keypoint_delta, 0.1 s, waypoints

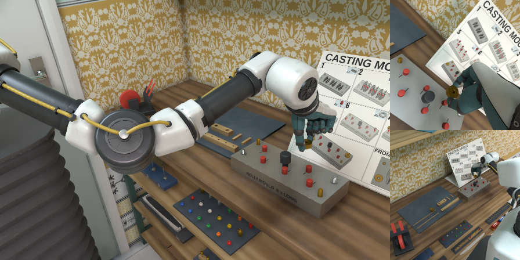R 221 404 626, 2 100 2, 68 -3 73, 13, tips 15 28 124, 15 67 125, 6 44 65, -10 41 59, -21 41 53. Base. Camera 522, -5 48 87, 99 10 0

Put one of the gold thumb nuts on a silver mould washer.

R547513440508500513498501484t501507499i501494499m500500500r500499500l500499501 B501500500
